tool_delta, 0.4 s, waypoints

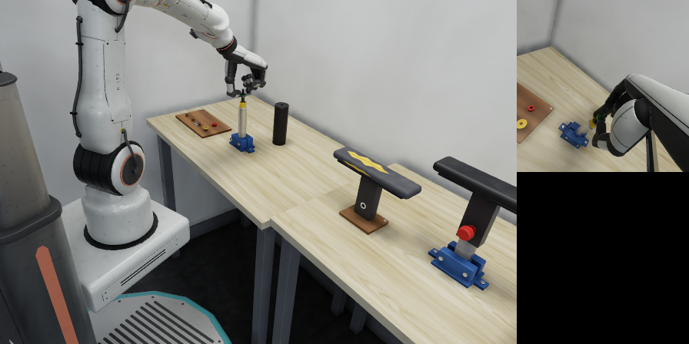R -28 493 1262, 3 100 3, 75 -4 66, 10, tips 24 44 155, 25 89 157, 9 61 105, -14 58 92, -30 56 84. Base. Camera 1424, 2 53 85, 100 -4 0

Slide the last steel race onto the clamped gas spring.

R501501477500500500501t500500500i500501499m500501500r500500501l500500500 B500500500
